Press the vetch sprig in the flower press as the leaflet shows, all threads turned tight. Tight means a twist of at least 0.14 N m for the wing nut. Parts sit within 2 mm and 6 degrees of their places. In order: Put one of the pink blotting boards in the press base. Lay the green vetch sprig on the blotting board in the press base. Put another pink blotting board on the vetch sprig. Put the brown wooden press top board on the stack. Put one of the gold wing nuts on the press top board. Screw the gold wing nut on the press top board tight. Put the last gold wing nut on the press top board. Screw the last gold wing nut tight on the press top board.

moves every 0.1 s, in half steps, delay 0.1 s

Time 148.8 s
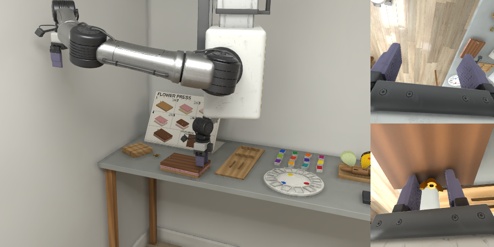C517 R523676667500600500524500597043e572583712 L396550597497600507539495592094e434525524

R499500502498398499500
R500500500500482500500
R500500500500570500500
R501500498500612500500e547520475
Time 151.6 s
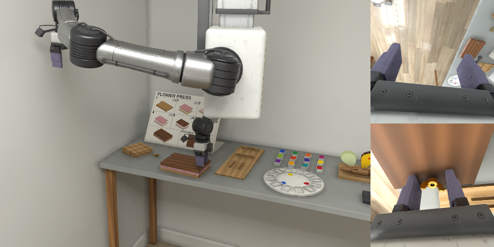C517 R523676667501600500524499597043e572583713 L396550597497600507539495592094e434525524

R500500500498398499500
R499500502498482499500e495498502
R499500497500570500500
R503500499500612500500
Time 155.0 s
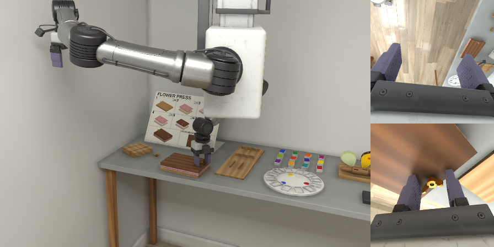C517 R523676667500600501586499552043e582588705 L396550597497600507539495592094e434525524

R501500498497382501500e440470543
R497498501499382502474
R500500500500382500500
R500500500500398500500
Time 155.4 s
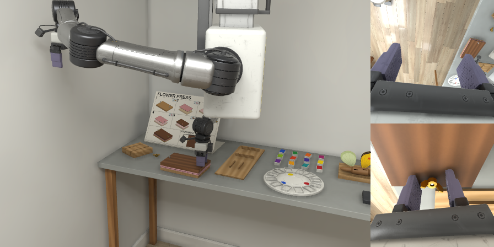C517 R523676668500600500513500599043e569581715 L396550597497600507539495592094e434525524

R500500500498480499500e496498503
R500500500498570499500
R501500498500612500500
R501500498500620500500e555524468
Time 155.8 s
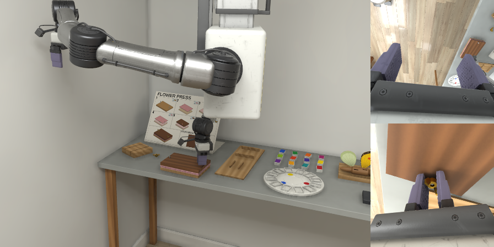C517 R523676668500600500496500600017e566580716 L396550597497600507539495592094e434525524

R501500498500620500500
R501500498500620500500e568534448
R498500499500620500500
R498502499501620498500e573546424
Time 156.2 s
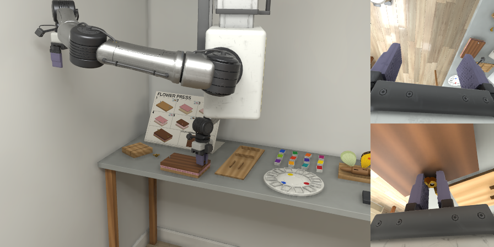C517 R523676668500600500575500566017e579586708 L396550597497600507539495592094e434525524

R498502499501620498500
R498500499502620501500e567554399
R500500500502620501500
R500500500502620501500e548556379
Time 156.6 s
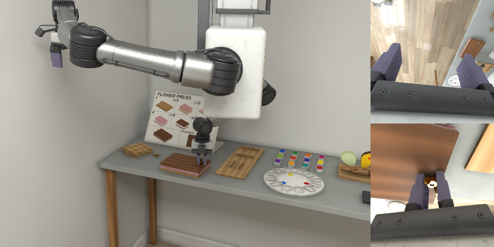C517 R522676667500600500598500482017e594596689 L396550597497600507539495592094e434525524

R500500500500618500500
R498500499500602500526
R500502500500520500500e501512474
R500502500500430500500
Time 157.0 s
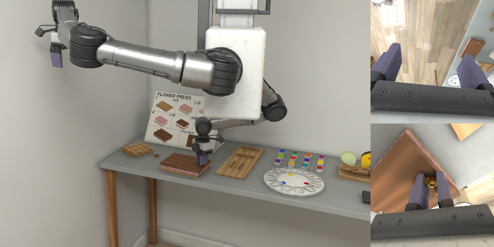C517 R523676668500600500558500418017e601607665 L396550597497600507539495592094e434525524

R501500503500388500500
R500498500500380500500e460446618
R499498497500380500500
R500500500500382500500
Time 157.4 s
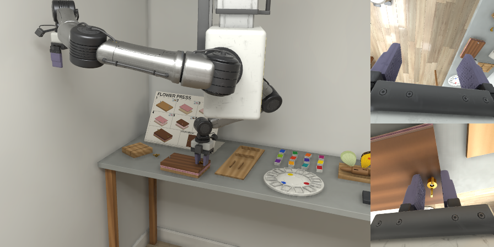C517 R523676668500600500589500454029e596598685 L396550597497600507539495592094e434525524

R499500502500382500500e432450594
R500500500498382499500
R501500498498382499500e429458566
R499498502500382500500
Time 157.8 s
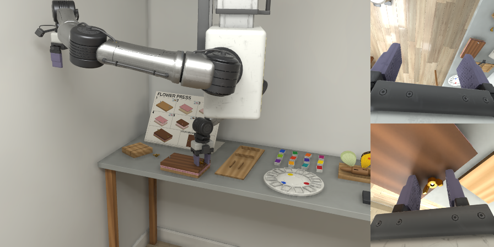C517 R523676667500600500586500552043e581588705 L396550597497600507539495592094e434525524

R500500500498382499500e441470541
R500500500498382499474
R500500500498382499500
R500500500499398502500
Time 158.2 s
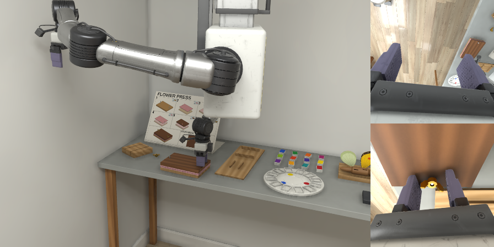C517 R523676667500600500514500599043e568581715 L396550597497600507539495592094e434525524

R500500500499480502500e499498502
R501500498500568500500
R501500498501612498500
R498500499500620500500e551522471
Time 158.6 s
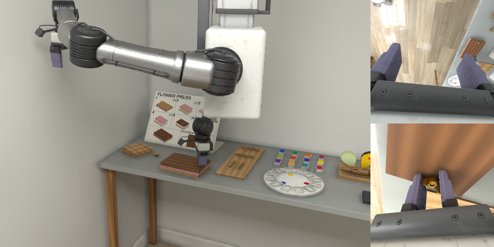C517 R523676668500600500496500600020e566580716 L396550597497600507539495592094e434525524

R498500499500620500497
R501500498500620500500e567532452
R500500500500620500500
R501500498500620500500e574544426
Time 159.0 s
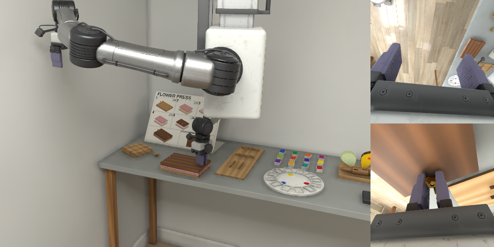C517 R522676668500600500576500565014e578586708 L396550597497600507539495592094e434525524

R500500500502620501500
R500502500502618501500e567554399
R500502500500618500503
R498500499500620500500
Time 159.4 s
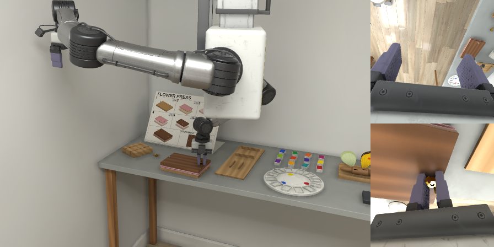C517 R523676668500600500598500481014e593596690 L396550597497600507539495592094e434525524

R498500499500620500500e534556375
R498500499500610500500
R498502499501568498503
R500500500501524498503
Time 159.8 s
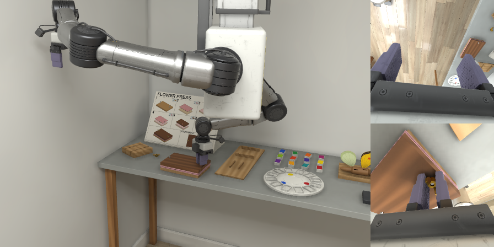C517 R523676668500600500548500412015e601607665 L396550597497600507539495592094e434525524

R500500500502502501503
R498500499502498501503
R498500499
hold
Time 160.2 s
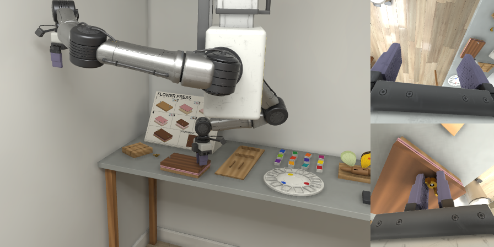C517 R523676668500600500539500408017e601608661 L396550597497600507539495592094e434525524

hold
hold
R500500500500450500526
R500500500500400500500e487456604
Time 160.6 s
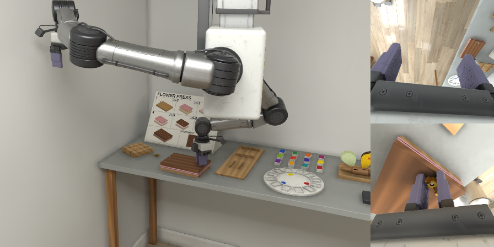C517 R522676667500600500543500410017e601608661 L396550597497600507539495592094e434525524

R500498504500382500500
R501500498498382499500
R501500498498382499500e448446612
R500500500498382499500
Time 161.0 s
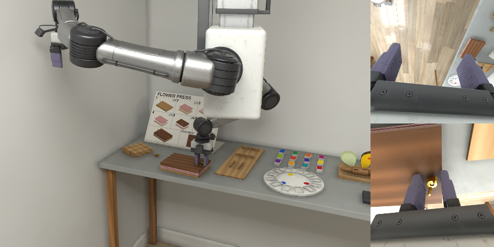C517 R522676667500600501597500476033e595598686 L396550597497600507539495592094e434525524

R500500500498380499500e434450590
R499500502499382502500
R500500500497382501500
R500500500498382499500e433466553
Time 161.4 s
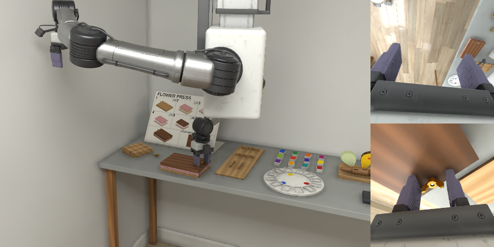C517 R523676667500600500579500561043e581587705 L396550597497600507539495592094e434525524

R499498502500382500500
R501500498500382500473
R499500502500382500500e456480524
R500500500498398499500
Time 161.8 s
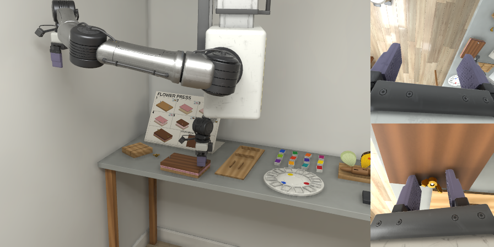C517 R522676668500600501502499600043e567581715 L396550597497600507539495592094e434525524

R501500498498480499500
R500500500500570500500
R501500498500612500500e545518479
R500500500500620500500
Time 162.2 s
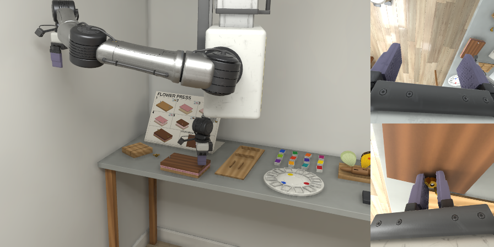C517 R522676668500600500507500600017e565580716 L396550597497600507539495592094e434525524

R501500498500620500500e559526463
R500500500500620500500
R500500500500618500500e570538440
R500500500503618499500
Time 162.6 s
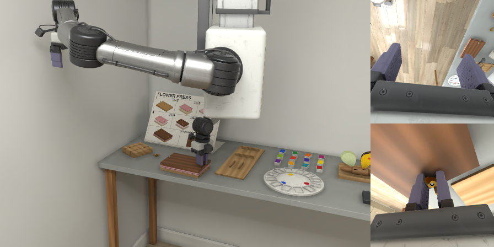C517 R522676668500600499583500556017e577585709 L396550597497600507539495592094e434525524

R501502498503620499500
R500502500500620500500e567552403
R498500499500618500500
R498500499502618501500
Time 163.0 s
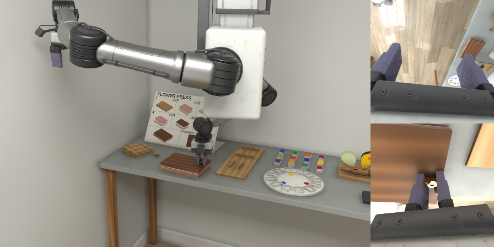C517 R523676668500600500598500481017e593595691 L396550597497600507539495592094e434525524

R498500499502618501500e537556374
R498500499500602500526
R498502499500518500500
R500500500500430500500
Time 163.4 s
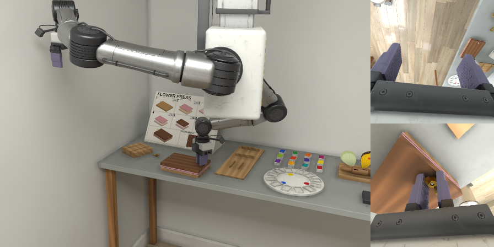C517 R523676667500600500549500413017e601606666 L396550597497600507539495592094e434525524

R501498503500388500500e470450616
R500500500500380500500
R499500497500380500500
R499500502500380500500e436448600
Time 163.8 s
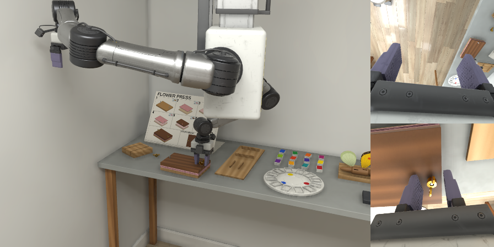C517 R523676667500600501597500475041e595598686 L396550597497600507539495592094e434525524

R500500500498380499500
R500500500498382499500e430454575
R499498502498382499500
R500500500498382499500
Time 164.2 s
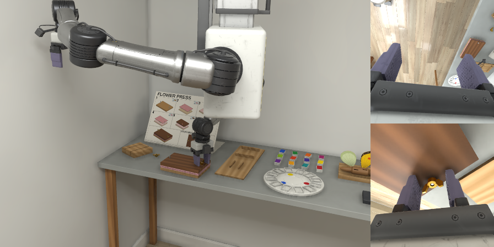C517 R522676668500600501579499561043e580587706 L396550597497600507539495592094e434525524

R500500500497382501500e445472538
R500500500499382502474
R501500498500382500500
R500498500500398500500
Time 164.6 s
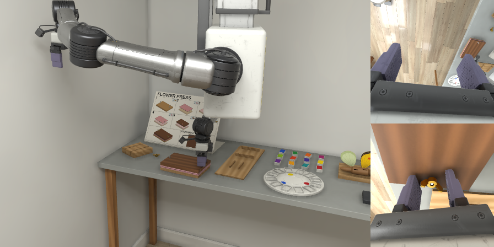C517 R523676667500600500502500600043e567581715 L396550597497600507539495592094e434525524

R500500500498480499500
R500500500500570500500e527510488
R501500498500612500500
R500500500500620500500e551522471
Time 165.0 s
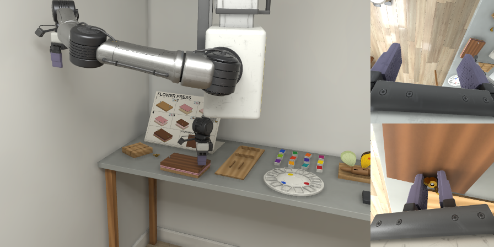C517 R522676667500600500507500600017e565580716 L396550597497600507539495592094e434525524

R500500500500620500500
R500502500500620500500e562530456
R500502500500620500500
R501500498500618500500e572544430
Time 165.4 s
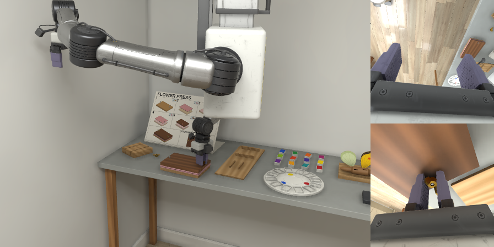C517 R522676668500600500576500565017e577585709 L396550597497600507539495592094e434525524

R501500498500618500500
R501500498500618500500e569552404
R500500500501618498500
R498500499501620498500
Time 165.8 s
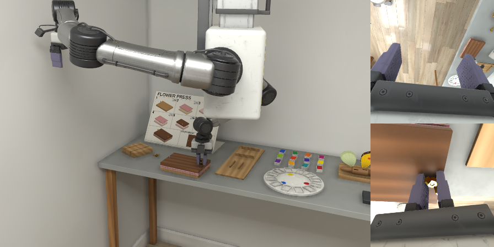C517 R523676668500600500596500471017e592595692 L396550597497600507539495592094e434525524

R498502499502620501500e539556375
R498502499502610501500
R498500499500568500497
R500500500500524500500
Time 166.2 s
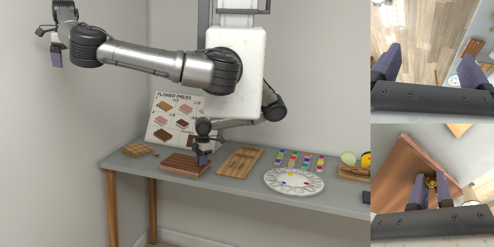C517 R523676668500600500542500409017e601606667 L396550597497600507539495592094e434525524

R500500500
R498500499500498500492
R498500499
R498500499500500500503
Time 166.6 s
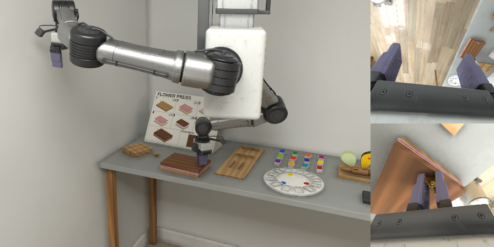C517 R523676668500600500539500408014e601607664 L396550597497600507539495592094e434525524

hold
hold
R498500499500450500530
R498500499500400500500e482458604
R500498504500382500500
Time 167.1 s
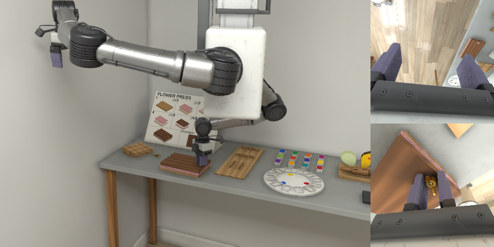C517 R522676667500600500560500420025e600606668 L396550597497600507539495592094e434525524

R503500499498380499500
R502500501500380500500e445444609
R499500502500380500500
R501500498498382499500e432452585
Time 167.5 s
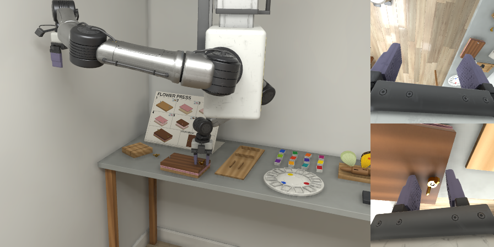C517 R522676668500600501600500498043e591594693 L396550597497600507539495592094e434525524

R500500500498382499500
R500500500498382499500e432462561
R499500502500382500500
R500500500500382500500
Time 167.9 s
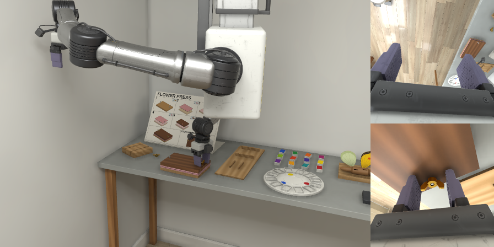C517 R522676667500600500572500569043e576585710 L396550597497600507539495592094e434525524

R500498500498382499473e451476530
R500498500498382499500
R502500501498390499500
R500500500500430500500
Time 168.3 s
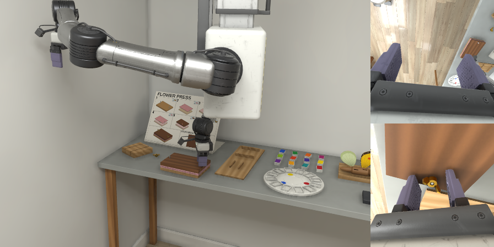C517 R523676667500600500481500598043e565580717 L396550597497600507539495592094e434525524

hold
hold
hold
hold
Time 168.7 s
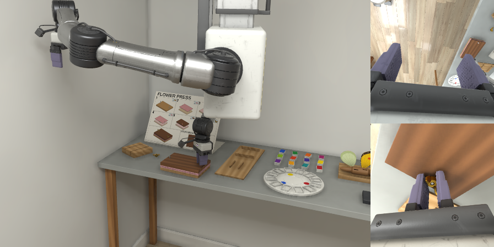C517 R523676667500600501461500592016e562579718 L396550597497600507539495592094e434525524

hold
R500500500500500500484
hold
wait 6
R500504500500508500500
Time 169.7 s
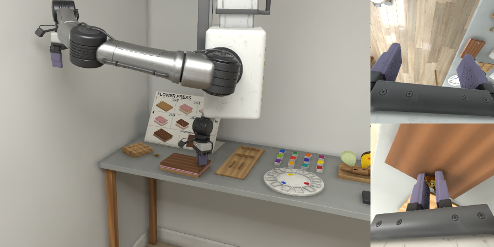C517 R523676667500600500461500592013e562579718 L396550597497600507539495592094e434525524

R500512500500522500500
R500516500500534500500
R500516500500540500500e519516487
R500516500500546500500e522518486
